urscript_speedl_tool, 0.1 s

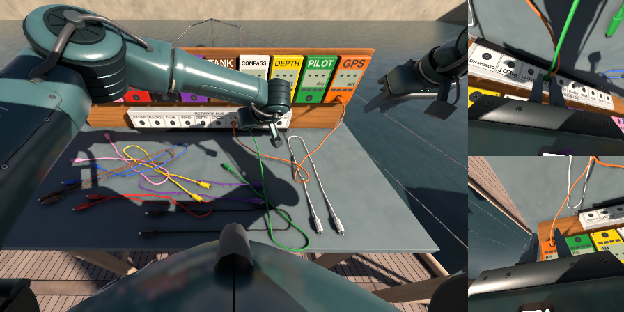R 369 227 394, 0 86 50, -100 0 -1, 31. L 47 330 455, -18 77 61, -96 0 -29, 13. Base. Head 0 46. Camera 439, 0 72 70, 100 0 0

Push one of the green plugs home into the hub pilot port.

speedl(in_tool([0.000, 0.000, 0.000, 0.00, 0.00, 0.00]), a=5) # right
rq_move(183) # right
speedl(in_tool([0.041, -0.198, 0.109, 0.48, -0.27, 0.56]), a=5) # left
rq_move(255) # left
set_base([0.000, 0.000, 0.00])
set_head([0.00, 0.00])
